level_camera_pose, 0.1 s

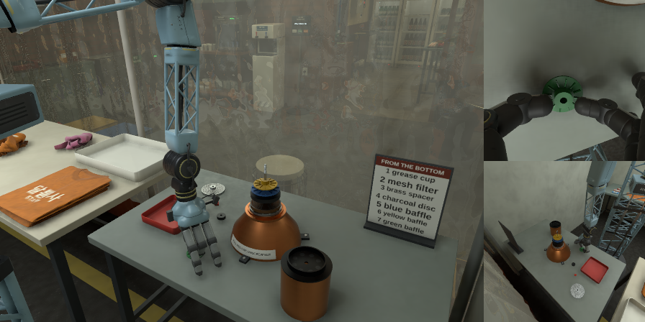R -168 675 832, 5 100 -8, 51 -9 -85, 25, tips 0 -26 157, 30 94 177, 0 22 160, -30 96 176. Camera 693, -1 42 91, 100 3 0
R458669458505600492551491415025t500500500i500500500m500500500r500500500

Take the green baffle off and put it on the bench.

R460658458505600493558491419025i500516491m500501500r500516491
